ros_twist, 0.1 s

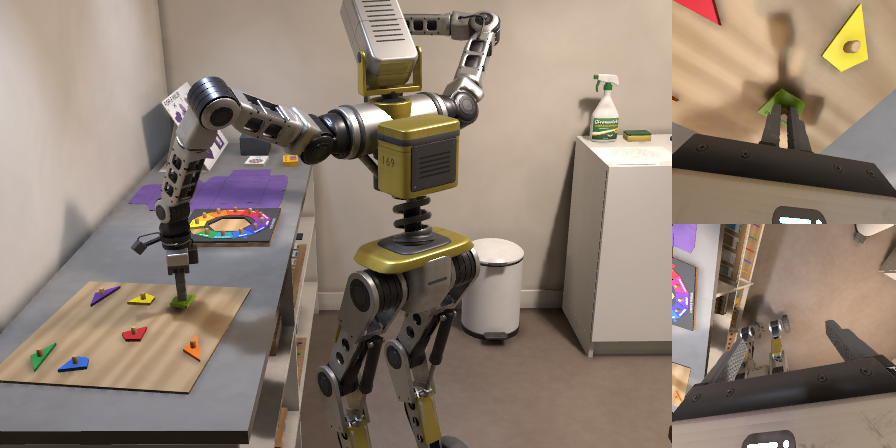R 394 -249 355, 0 0 -100, 0 -100 0, 110. L 125 540 40, 0 0 -100, 92 -38 0, 11. Base. Camera -1405 1116 794, 78 -51 -35, -56 -83 -3

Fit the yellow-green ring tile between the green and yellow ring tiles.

right_twist: {linear: {x: 0.000, y: 0.000, z: 0.000}, angular: {x: 0.00, y: 0.00, z: 0.00}}
right_gripper: {position: 0.110}
left_twist: {linear: {x: 0.030, y: -0.015, z: 0.098}, angular: {x: -0.01, y: -0.04, z: -0.25}}
left_gripper: {position: 0.000}
cmd_vel: {linear: {x: 0.000, y: 0.000}, angular: {z: 0.00}}
